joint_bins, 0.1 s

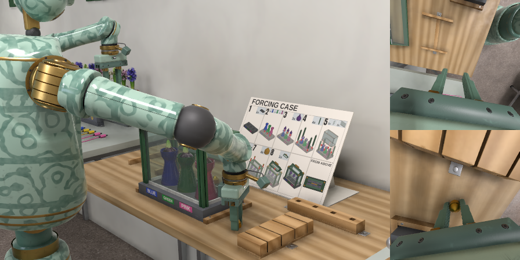R joints 76 44 -99 86 -126 77 73, 489 -273 13, 0 0 -100, -75 -66 0, 24. L joints 109 79 -88 111 143 -128 0, 402 413 318, 0 0 -100, -98 -19 0, 36. Torso joints 341. Base. Camera -182 -1353 600, 45 86 -24, 88 -47 -5

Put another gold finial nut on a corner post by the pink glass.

130 129 128 130 128 130 128 47 128 128 128 128 128 128 128 84 128 128 128 128
